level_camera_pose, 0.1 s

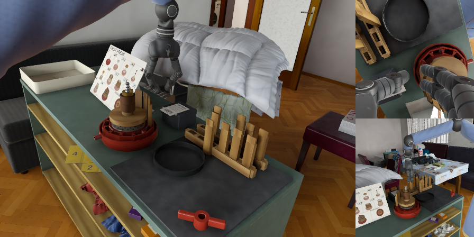R -38 357 927, -3 100 -1, -96 -3 -26, 20, tips 0 -22 176, 15 20 178, -15 21 178. Base. Camera 600, 3 47 88, 100 -6 0
R491589482497600499404497474020t500500500i500500500m500500500 B500500500

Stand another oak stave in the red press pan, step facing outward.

R503591476498600499407498463021t500499500m500500501
